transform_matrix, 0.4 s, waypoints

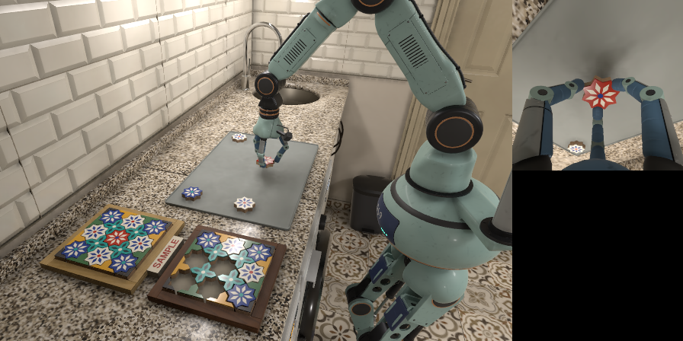R 437 -182 61, 0 -1 -100, 99 13 -1, 48, tips 0 -31 146, 28 16 146, -28 16 146. Base. Camera 485 795 596, -1 -86 -51, -100 0 3
matrix: -0.133 0.991 -0.005 0.437 0.991 0.133 -0.009 -0.182 -0.008 -0.006 -1.000 0.061; gripper: 0.048; thumb: 0.000 -0.031 0.146; index: 0.028 0.016 0.146; middle: -0.028 0.016 0.146
base: 0.000 0.000 0.000

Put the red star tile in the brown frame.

matrix: -0.236 0.972 -0.007 0.471 0.972 0.236 -0.006 -0.041 -0.004 -0.008 -1.000 0.069; gripper: 0.033; thumb: 0.000 -0.022 0.144; index: 0.016 0.009 0.143; middle: -0.017 0.010 0.142
